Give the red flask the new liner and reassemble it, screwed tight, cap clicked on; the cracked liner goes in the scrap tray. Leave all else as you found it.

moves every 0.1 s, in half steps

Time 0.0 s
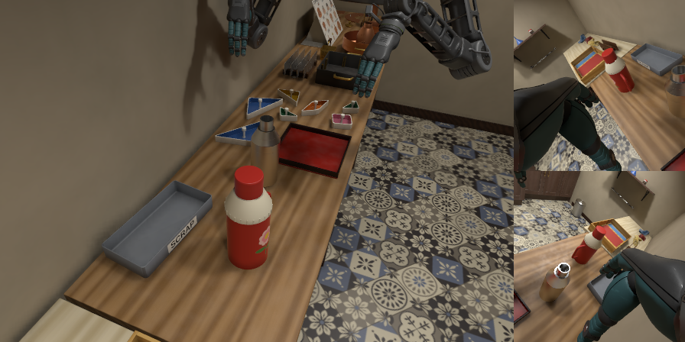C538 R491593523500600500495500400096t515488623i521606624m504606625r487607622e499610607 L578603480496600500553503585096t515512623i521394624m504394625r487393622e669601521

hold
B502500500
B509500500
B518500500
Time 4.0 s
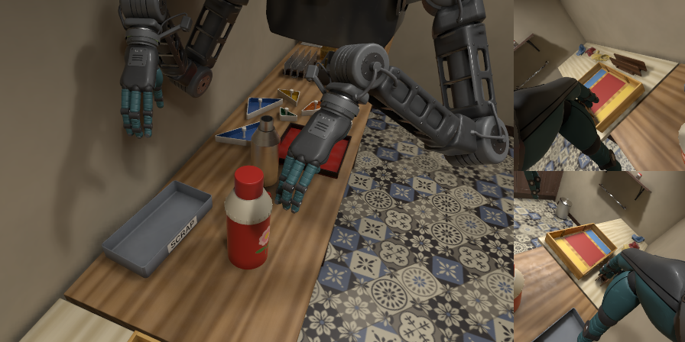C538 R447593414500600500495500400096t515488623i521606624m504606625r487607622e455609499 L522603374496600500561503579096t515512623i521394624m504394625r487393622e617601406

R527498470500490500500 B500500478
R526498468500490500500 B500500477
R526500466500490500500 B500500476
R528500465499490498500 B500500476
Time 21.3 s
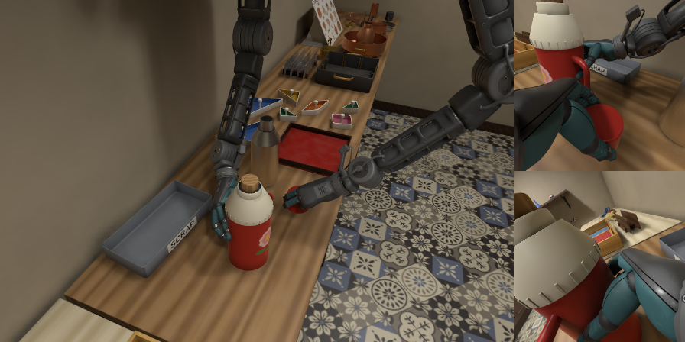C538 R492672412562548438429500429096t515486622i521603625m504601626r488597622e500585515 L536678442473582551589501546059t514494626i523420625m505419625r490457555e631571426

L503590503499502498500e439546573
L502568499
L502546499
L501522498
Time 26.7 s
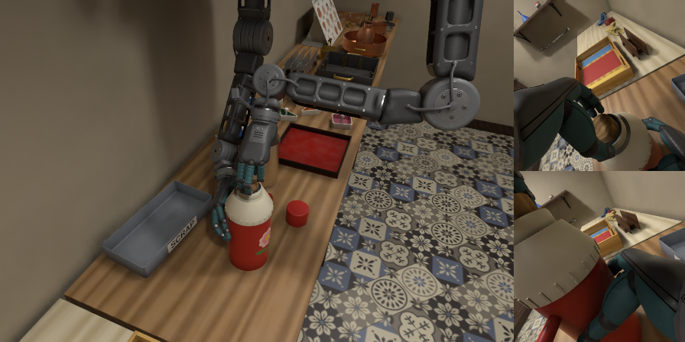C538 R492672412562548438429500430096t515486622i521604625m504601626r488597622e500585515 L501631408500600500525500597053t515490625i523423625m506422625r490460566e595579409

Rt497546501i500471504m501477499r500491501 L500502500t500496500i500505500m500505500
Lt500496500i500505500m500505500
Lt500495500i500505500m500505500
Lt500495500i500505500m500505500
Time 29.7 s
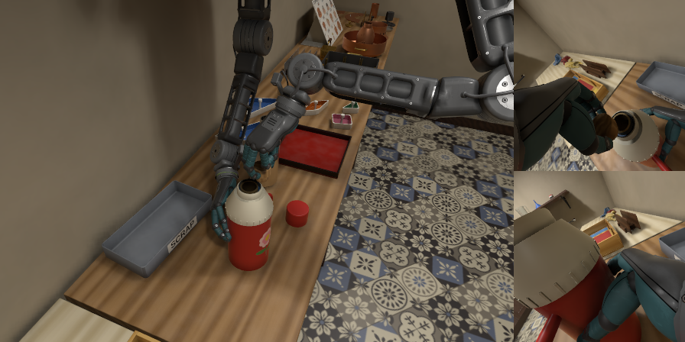C538 R492672412562548438429500430096t515486622i521603625m505601626r488597622e500585515 L507621407500600499577500563033t516481624i524432626m507433625r490457556e612564390

L529504494502580499500t502475494e548416441
L531508493502580499500e536418449
L531512493502578499500e523422454
L529518494502578499500e507432459
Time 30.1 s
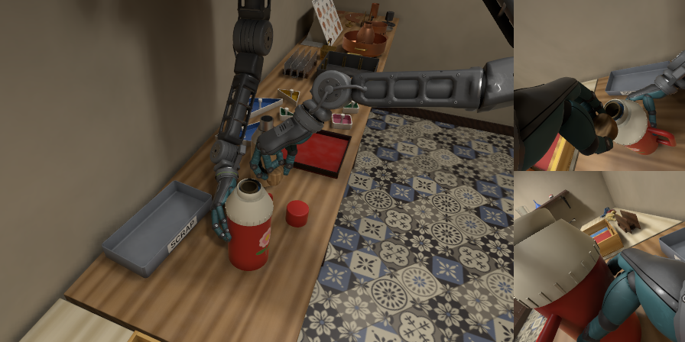C538 R492672412562548438429500430096t515486622i521603625m505601626r488597622e500585515 L514622406501600500599499511033t516481625i524432625m506433625r490457556e620547379

L527520492502576499500e493442460
L525520491501568502500e484452465
L523522492501562502500e475462470
L521524492500560500500e468472474
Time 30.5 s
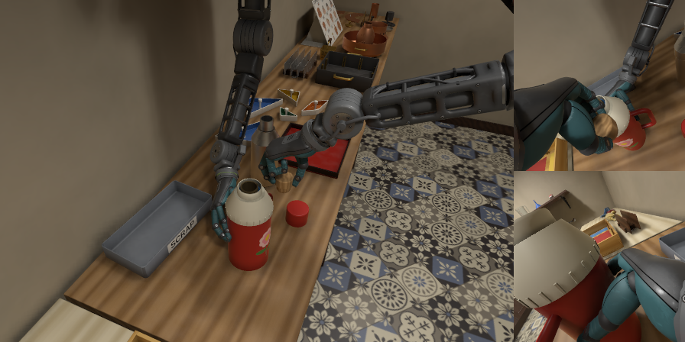C538 R492672412562548438429500430096t515486622i521603625m505601626r488597622e500585516 L519627405500600500592500461033t516481625i524432625m506433625r490457556e617537372

Rt498546501m499477499r501491501 L521528492500558500500e466486481
L521532494500558500500
L524542495499564498500
L526554495499572498500
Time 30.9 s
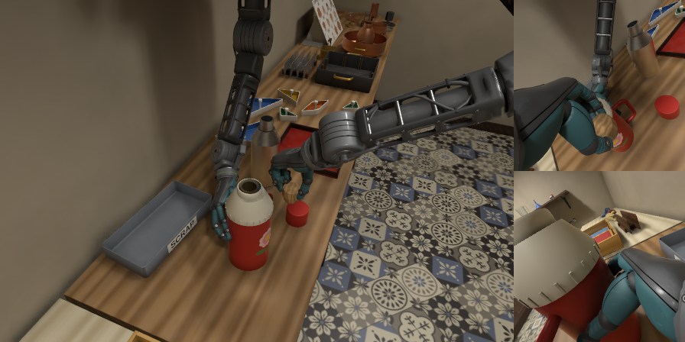C538 R492672412562548438429500429096t515486622i521603625m504601626r488597622e500585516 L524634404500600500567499426033t516481625i524432625m506433625r490457556e611536369

L526572497500578500500
L528592496500578500500
L526606497500572500500
L522616496500560500500e420564526
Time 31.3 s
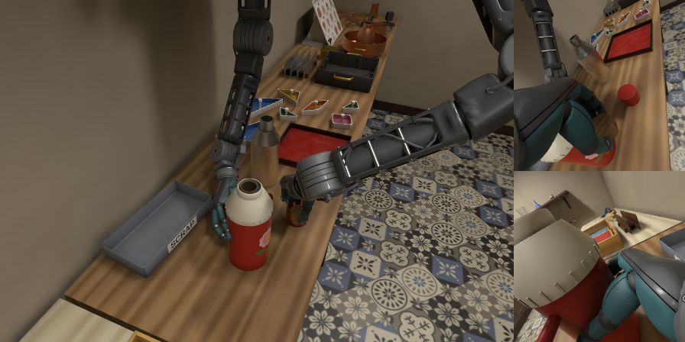C538 R492672412562548438429500429096t515486622i521603625m504601626r488597622e500585516 L530652403500600500519500402033t516481625i524432625m506433625r490457556e599547372

L515620496500544500500e421566537
L509620495498530499500e424570548
L507614496498518499500e433570558
L503600495498510501500e437560559
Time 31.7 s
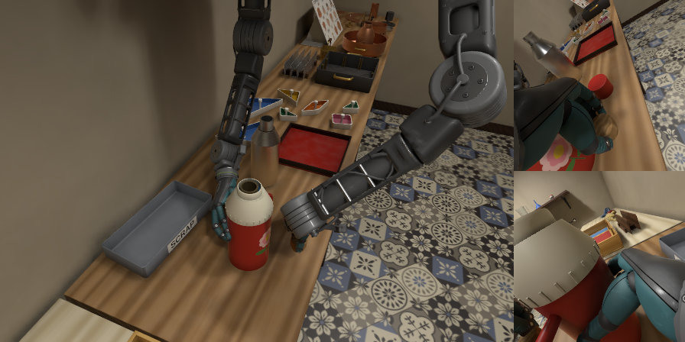C538 R492672412562548438429500429096t515486622i521603625m504601626r488597622e500585515 L532677403501600501495501400033t516481625i524432625m506433625r490457556e583561382

L503578495e447546554
L501556498e458534545
L501534498e473522530
Le485510514
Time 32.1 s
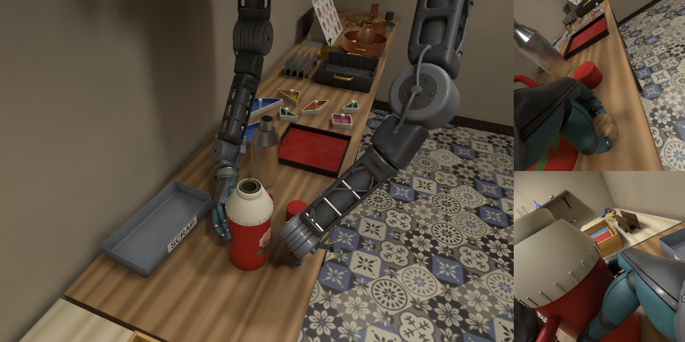C538 R492672412562548438429500429096t515486622i521603625m504601626r488597622e500585515 L533690403500600501493501400033t516481625i524432625m506433625r490457556e574569392

hold
hold
L499502498
L500504500
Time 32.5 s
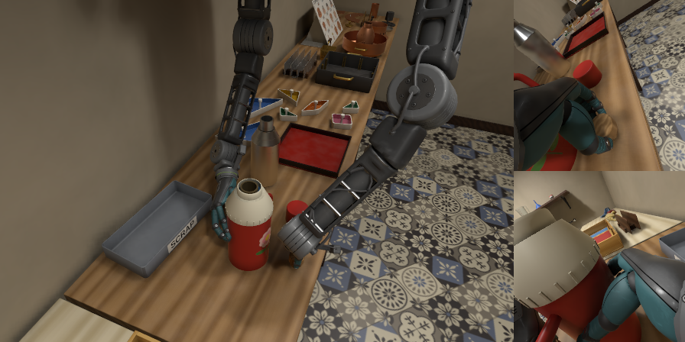C538 R492672412562548438429500429096t515486622i521603625m504601626r488597622e500585515 L533690402500600501493501400033t516481625i524432625m506433625r490457556e574569392

L500506500t501475494m500510496
L500496500
hold
hold
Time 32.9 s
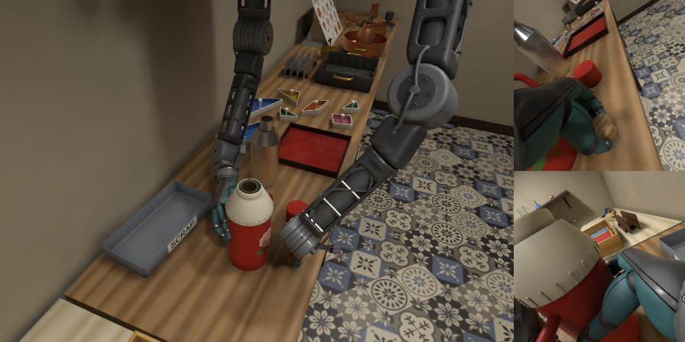C538 R492672412562548438429500430096t515486622i521603625m504601626r488597622e500585515 L532690402500600500493500400033t515481625i524432625m507433625r490457556e574568392

hold
R500500500
hold
L500496500
hold
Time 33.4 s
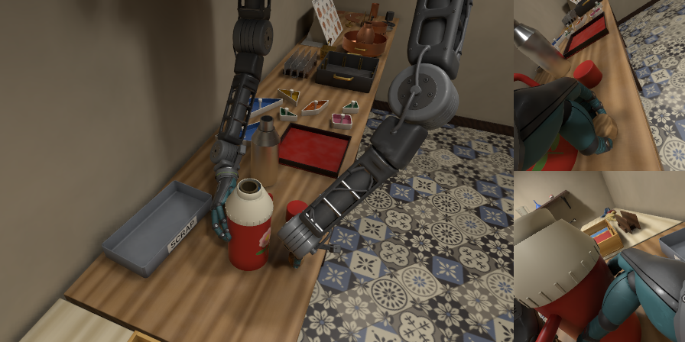C538 R492672412562548438429500429096t515486622i521603625m504601626r488597622e500585515 L532690403500600501493501400033t515481625i524432625m507433625r490457556e574568391

hold
hold
L500502500500496500500t502478495i498511497m500509497
L501508502500494500500t501490499i499505499m500504499
Lt500501500i500499500m500499500
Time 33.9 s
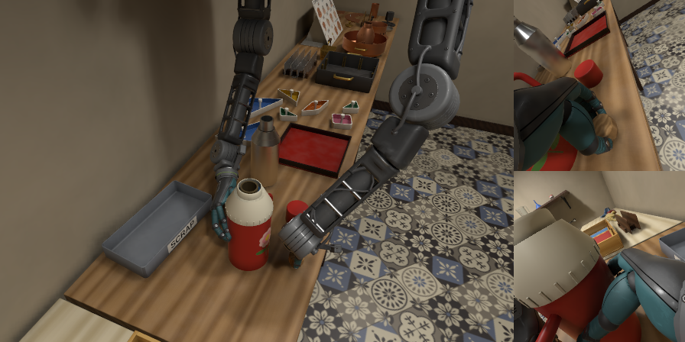C538 R492672412562548438429500429096t515486622i521603625m504601626r488597622e500585515 L533690402500600500495500400034t515482625i524432625m507433625r490457556e575569392

Lt500502500i500497500m500497500
Lt500504500i500495500m500495500
L500496500t500511499i500486500m500485500r500501503
L500474500t500520499i500476500m500475500r500502506
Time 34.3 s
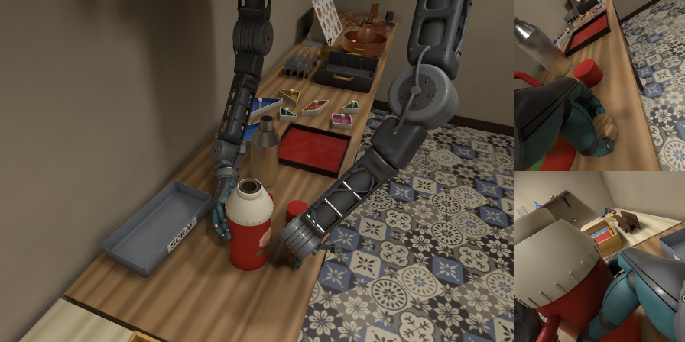C538 R492672412562548438429500429096t515486622i521603625m504601626r488597622e500585515 L532690403500600501496501400046t515487625i524425626m507426625r490457556e575569392

L499446498t500515500r500502508
L499414498500502500500t500507500r500501506
L497394503500506500500r500501504e552436434
L491382505500512500500e537432438
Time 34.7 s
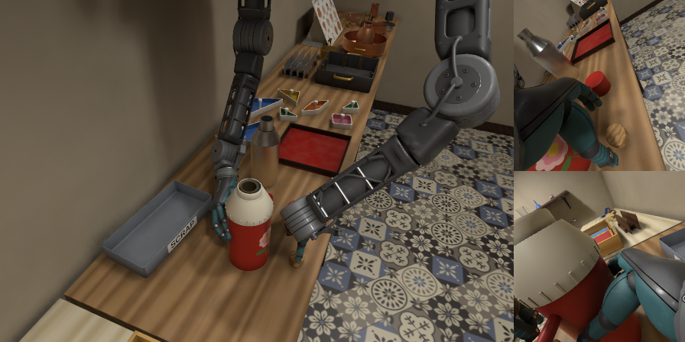C538 R492672412562548438429500430096t515486622i521603625m504601626r488597622e500585515 L532674402500600500494500400081t515501624i524405625m507406625r490460564e585559380

L483380507502520499500
L475380507502532499500r500500501
L467382507502544499500
L457388510501556498500e452458476
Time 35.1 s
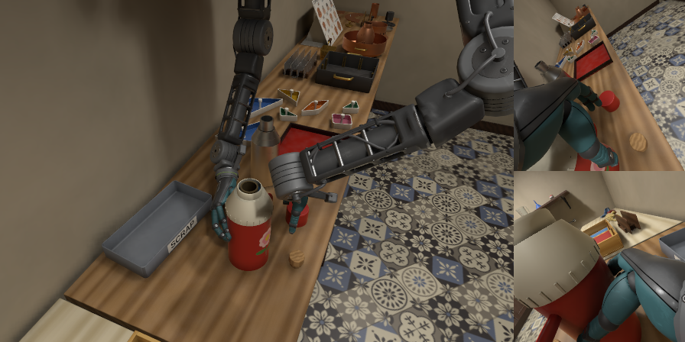C538 R492672412562548438429500429096t515486622i521603625m504601626r488597622e500585515 L527649403499600500472500404080t515501624i524405625m507405625r490460566e587547371

L447398511499568498500e427464483
L441414512499576498500e409474494
L439434513501578498500e402482506
Rt497546501m500477499 L439452511501578498500e399484516
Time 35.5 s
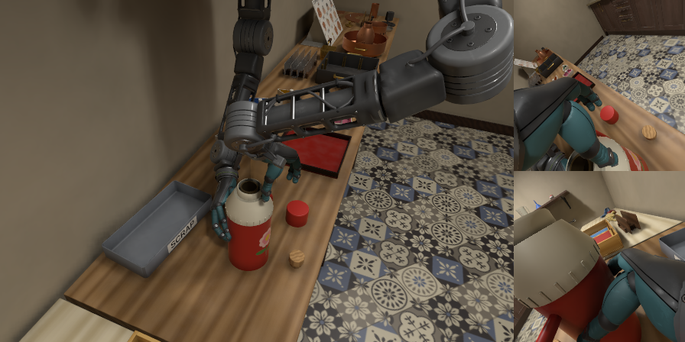C538 R492672412562548438429500429096t515486622i521603625m504601626r488597622e500585515 L516631405500600500428500431081t515501624i524405625m507405625r490460566e570541369

L441466510499578498500
L444480509498574501500
L451492510500564500500
L462502506499550498500
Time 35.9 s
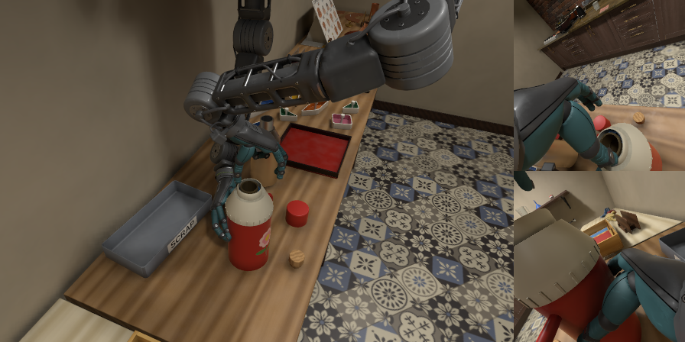C538 R492672412562548438429500430096t515486622i521603625m504601626r488597622e500585515 L504626407500600500403500477081t515501624i524405625m507405625r490460566e552539375

L474510505499534498500
L486510502498518501500
hold
hold
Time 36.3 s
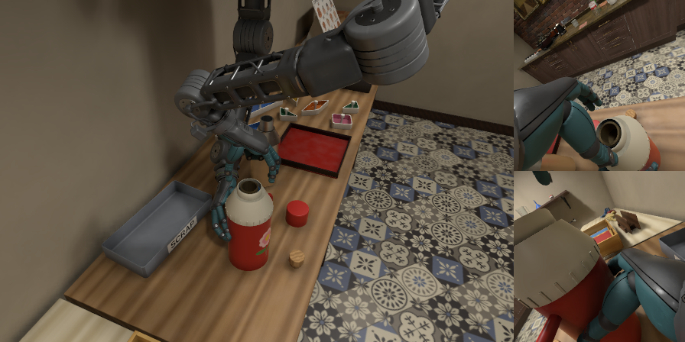C538 R492672412562548438429500430096t515486622i521603625m504601626r488597622e500585515 L501627408500600500400500493081t515501624i524405625m507405625r490460566e547539378

hold
L498520507t500495500i500505500m500505500
L497538511
L499546511t500495500i500505500m500505500
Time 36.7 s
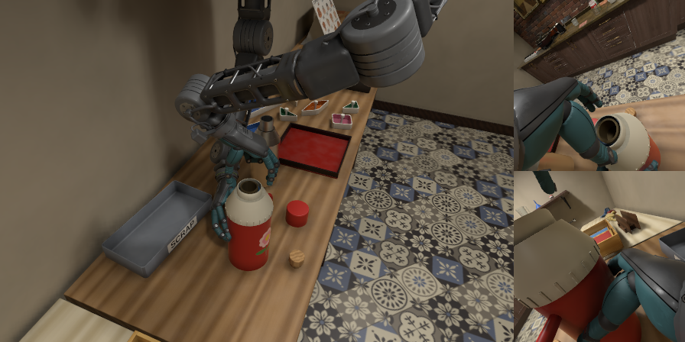C538 R492672412562548438429500429096t515486622i521603625m504601626r488597622e500585515 L500631409500600500400500493073t515497624i524409625m507409625r490460566e546541380

L499538502t500495500i500505500m500505500e490512515
L500524500t500495500i500505500m500505500
Lt500495500i500505500m500505500
Lt500495500i500505500m500505500
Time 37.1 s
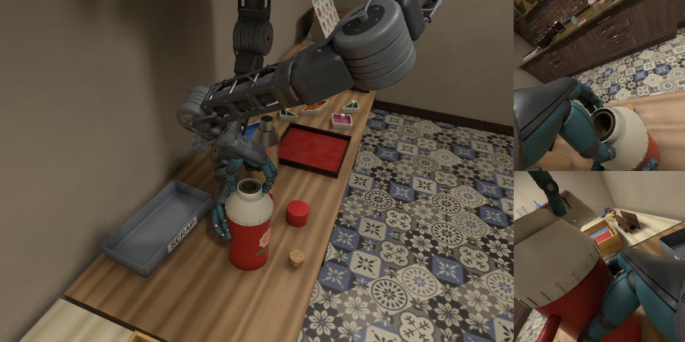C538 R492672412562548438429500429096t515486622i521603625m504601626r488597622e500585515 L500636410500600500400500493063t515493624i524414625m507414625r490460566e544543382

Lt500496500i500505500m500505500
Lt500496500i500505500m500505500
Lt500501500i499500500m499500500
L499500498t501481498i499509499m500508498r500500499
Lt503462491i498518497m499517495r500500497
Lt505450483i498526495m499524493
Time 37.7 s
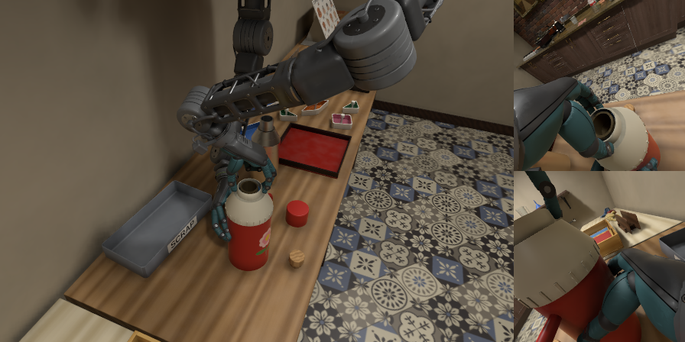C538 R492672412562548438429500429096t515486622i521603625m504601626r488597622e500585515 L500637410500600500400500493053t514487624i524419625m506419625r490460565e544543382

Lr500500497
Lt506450481i497529493m500526492r500500497
L500500500500496500500
L500500500500470500500r500500497
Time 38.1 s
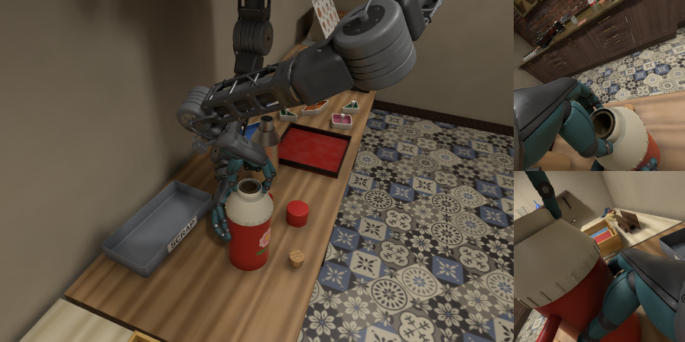C538 R492672412562548438429500429096t515486622i521603625m504601626r488597622e500585515 L500637410500600500400500492051t514486624i524419625m505420625r490460561e544543382

L500500500501436502500
L501500502502406501500t510451481r500499497
L501500502502390501500e565514474
L499500502501382502500t515450481i496527494m499527491r500499498
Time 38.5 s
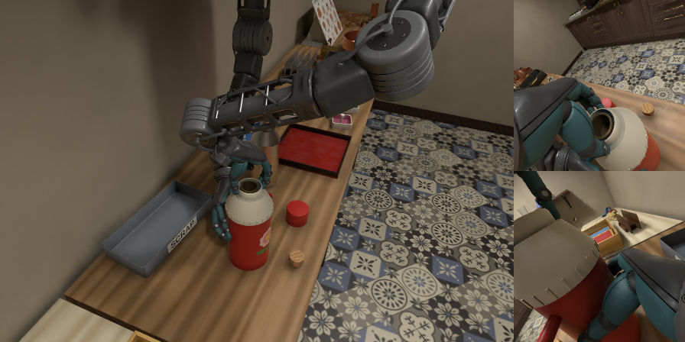C538 R492672412562548438430500429096t515486622i521603625m505601626r488597622e500585515 L500636410500600500422500437051t511486624i525420625m506420625r490459558e554546379

L501500502501380502500
L502500499502380501500m500525492r500499499e604508471
L504502499502380501500
L504502501501380502500
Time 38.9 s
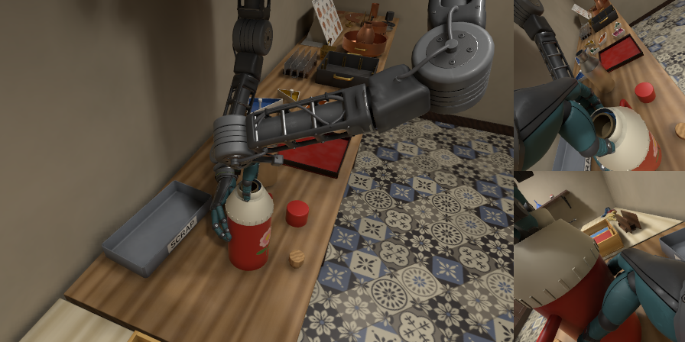C538 R492672412562548438429500429096t515486622i521603625m505601626r488597622e500585515 L500636409500600500497500400051t517487625i524420625m506421625r490458556e573548373

L505502503501384502500t505449480m500524492r500499499e602492486
L505502503502400501500
L505502505502418501500
L504502505501428502500e553502504
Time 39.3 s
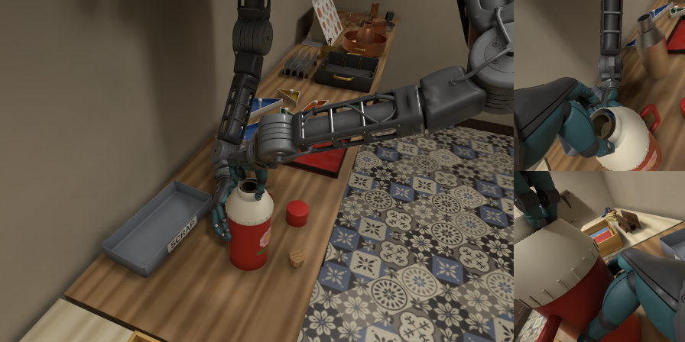C538 R492672412562548438429500429096t515486622i521603625m505601626r488597622e500585515 L500636409501600500565499424051t515487625i524420625m506421625r490457556e590546371

L504502507501432502500
L502502508501434502500
L503502510501434502500
L503504510501430502500
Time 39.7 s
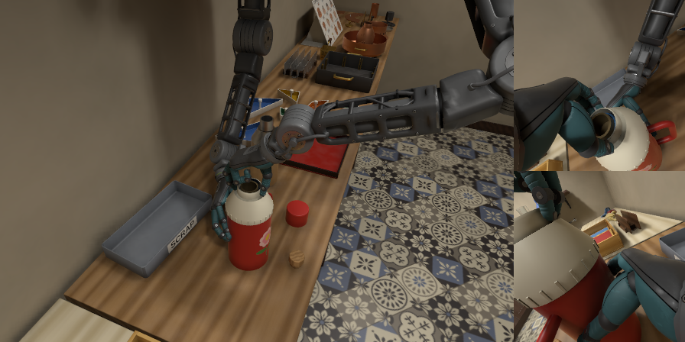C538 R492672412562548438429500429096t515486622i521603625m505601626r488597622e500585516 L500636409501600500593499464051t514487624i524420625m506421625r490457555e600550375

L501504510501422502500
L501504510501412502500
L501504510500400500500
L500504508500388500500
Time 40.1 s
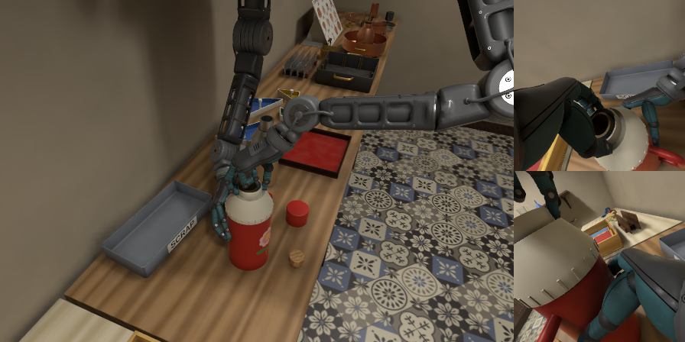C538 R492672412562548438429500429096t515486622i521603625m505601626r488597622e500585516 L500636409501600501596499526051t513486624i524420625m506421625r490457555e608565390

L498504509499382502500
L498502509499380502500e456578624
L498502509498380501500e432566621
L498502507498380501500e414552617
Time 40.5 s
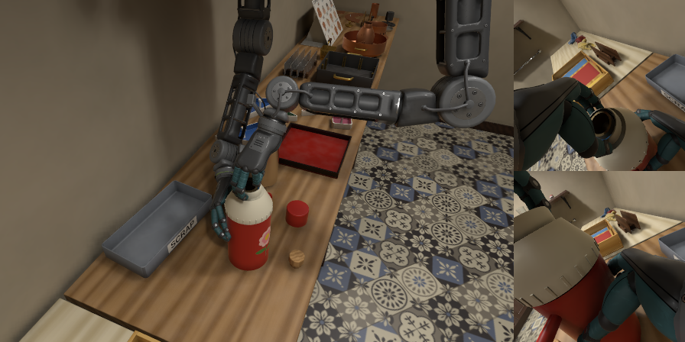C538 R492672412562548438429500429096t515486622i521603625m504601626r488597622e500585516 L500636409500600501543499590051t513486624i524420625m506421625r490457555e601580414

L498502507500390500500
L496502507499406498500
L498502507499438498500
L496502507499472498500
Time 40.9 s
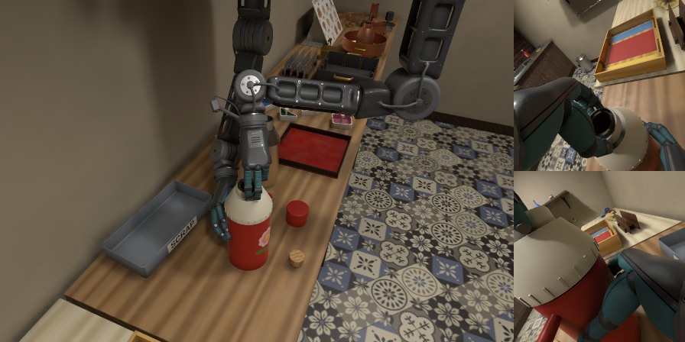C538 R492672412562548438429500430096t515486622i521603625m504601626r488597622e500585515 L500636409499600500478499598051t514486624i524419625m506420625r490457555e586585432

Rt499546501i500471504r500492501
hold
L500500500500500500500
hold
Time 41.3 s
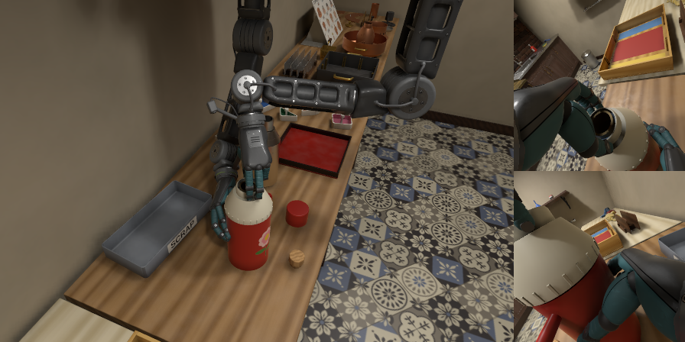C538 R492672412562548438429500430096t515486622i521603625m504601626r488597623e500585515 L501636409500600500475500597051t514486624i524419625m506420625r490457555e585586432

hold
hold
hold
L500500500500500500500
hold
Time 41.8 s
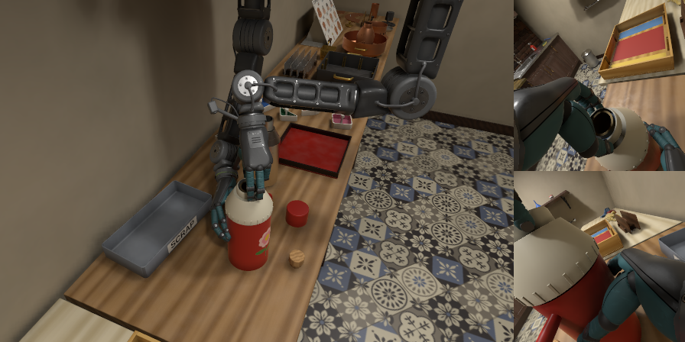C538 R492672412562548438429500430096t515486622i521603625m504601626r487597623e500585515 L501636409500600501474499597051t514486624i524419625m506421625r490457555e586586432

hold
hold
L500500500500500500500
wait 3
L497500503500504500500t505461489i498522496m500519495
L494502508498508499500t502486499i499508500m500507499
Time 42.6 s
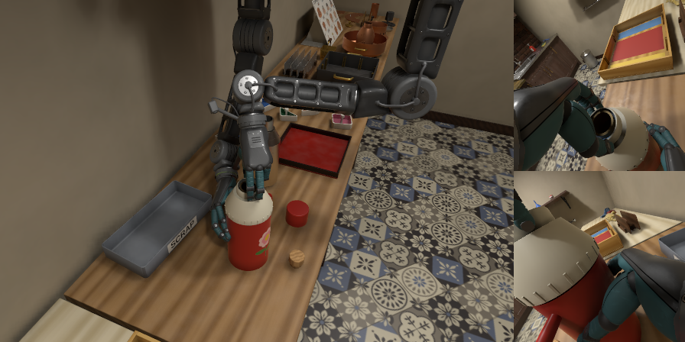C538 R492672412562548438429500430096t515486622i521603625m504601626r487597623e500585515 L501636409500600501476499597051t515486624i524419626m506420625r490457555e586586432

L494502508498508499500t500501500i500499500m500499500
L496502507500504500500t499503500i500497500m500497500
Lt500505500i500496500m500496500
L499502502500506500500t500514499i500489500m501489500r500502505
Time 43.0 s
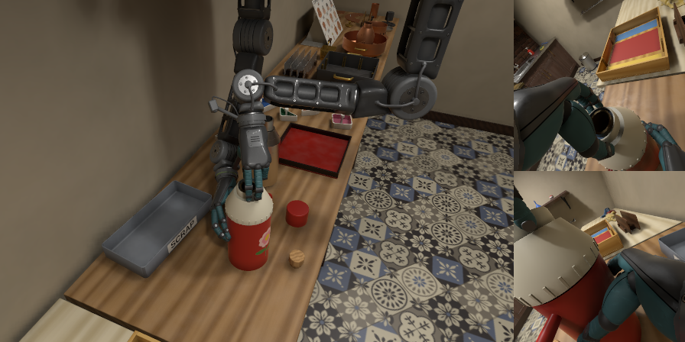C538 R492672412562548438429500430096t515486622i521603625m504601626r487597623e500585515 L500636410500600500479500598062t515490625i524413626m505414626r490457556e586585432

L501502502500528500500t500509499i500489499m501490499r500501505
L502502499500556500500t500504500i500494499m502491499r500500506
L504502499499586498500t500498501i500503500m501500500r500501506e572480424
L501500498500608500500t500498500i500507500m500505500
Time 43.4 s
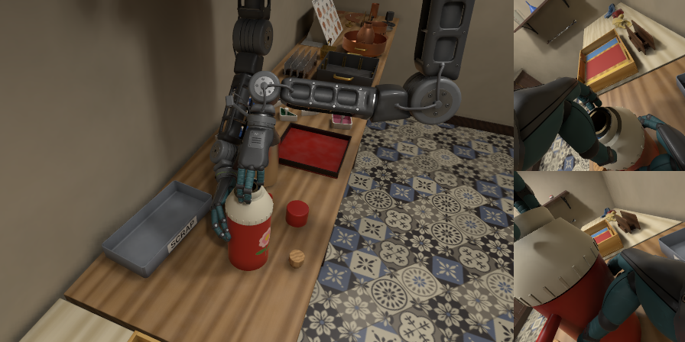C538 R492672412562548438429500430096t515486622i521603625m504601626r487597623e500585515 L500636410500600500525500597075t515497625i524407625m507406625r490459564e595584424

L503500497500618500500t500498500m499506500r500501503
L502500499500620500500e564438380
L502500499500618500500r500500501
L501498498502616499500
